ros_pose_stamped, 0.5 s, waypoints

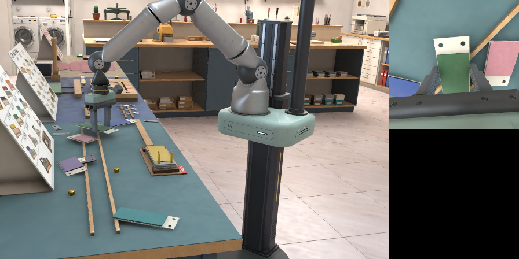R 522 -319 34, 0 0 -100, 99 12 0, 55. Camera 1544 838 471, -78 -57 -28, -60 80 4
pose: {position: {x: 0.5217, y: -0.3190, z: 0.0336}, orientation: {x: -0.663, y: -0.749, z: 0.000, w: 0.001}}
gripper: {position: 0.0551}

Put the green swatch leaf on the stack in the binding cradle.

pose: {position: {x: 0.5693, y: -0.1278, z: 0.0667}, orientation: {x: -0.802, y: -0.597, z: -0.002, w: 0.006}}
gripper: {position: 0.0503}
